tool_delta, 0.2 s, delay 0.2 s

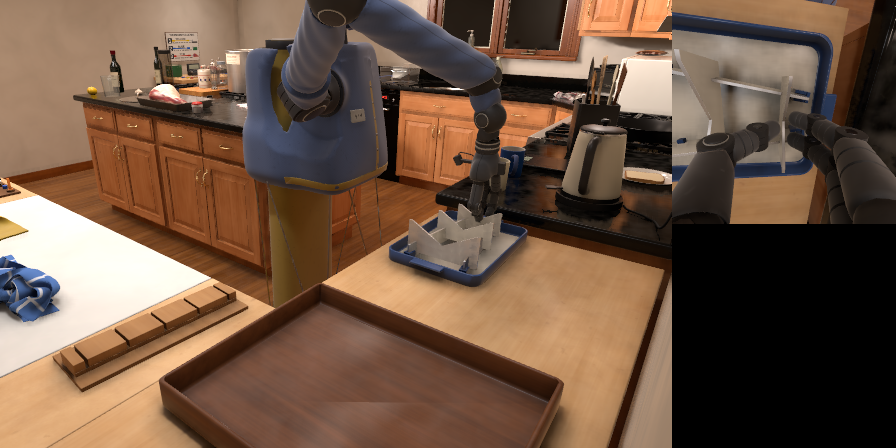R 396 465 1211, 7 99 11, 60 -13 79, 9, tips 0 -16 174, 15 15 177, -15 15 177. Base. Camera 537, 0 38 92, 100 -1 0

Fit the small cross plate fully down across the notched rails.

R500511415500500500520t500490502i500509501m500509501 B500500500
